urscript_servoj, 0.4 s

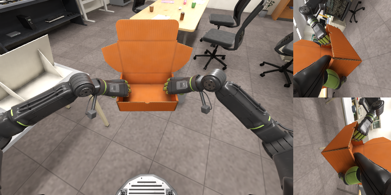R joints 41 42 -40 110 64 -63 -55, 515 -131 904, 56 -2 -83, 2 100 -1, 3, tips 14 41 123, 16 59 124, 4 60 123, -12 61 121, -28 61 109. L joints 53 49 -60 115 60 -52 -38, 500 122 904, 56 5 -82, -8 100 1, 3, tips 14 -37 123, 19 -55 125, 4 -56 124, -12 -58 121, -27 -63 109. Torso joints 399. Base. Head 0 50. Camera 98 0 1363, 64 0 -77, 0 -100 0
servoj([0.7147, 0.7301, -0.7033, 1.9149, 1.1216, -1.0961, -0.9518]) # right
rq_move(246) # right
set_thumb([0.014, 0.041, 0.123]) # right
set_index([0.016, 0.059, 0.124]) # right
set_middle([0.004, 0.060, 0.123]) # right
set_ring([-0.012, 0.061, 0.121]) # right
set_little([-0.028, 0.061, 0.109]) # right
servoj([0.9200, 0.8636, -1.0399, 2.0031, 1.0525, -0.9075, -0.6595]) # left
rq_move(246) # left
set_thumb([0.014, -0.037, 0.123]) # left
set_index([0.019, -0.055, 0.125]) # left
set_middle([0.004, -0.056, 0.124]) # left
set_ring([-0.012, -0.058, 0.121]) # left
set_little([-0.027, -0.063, 0.109]) # left
set_torso([0.399])
set_base([0.000, 0.000, 0.0000])
set_head([-0.0001, 0.8738])

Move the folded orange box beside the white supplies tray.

servoj([0.7102, 0.7326, -0.6989, 1.9144, 1.1306, -1.0882, -0.9585]) # right
rq_move(255) # right
set_thumb([0.021, 0.076, 0.102]) # right
set_index([0.020, 0.039, 0.115]) # right
set_middle([0.004, 0.056, 0.121]) # right
set_ring([-0.012, 0.057, 0.120]) # right
set_little([-0.028, 0.061, 0.108]) # right
servoj([0.9199, 0.8628, -1.0398, 2.0012, 1.0517, -0.9094, -0.6565]) # left
rq_move(255) # left
set_thumb([0.019, -0.072, 0.103]) # left
set_index([0.020, -0.033, 0.114]) # left
set_middle([0.005, -0.048, 0.120]) # left
set_ring([-0.012, -0.055, 0.120]) # left
set_base([0.063, -0.009, 0.0130])
set_head([0.0018, 0.8734])
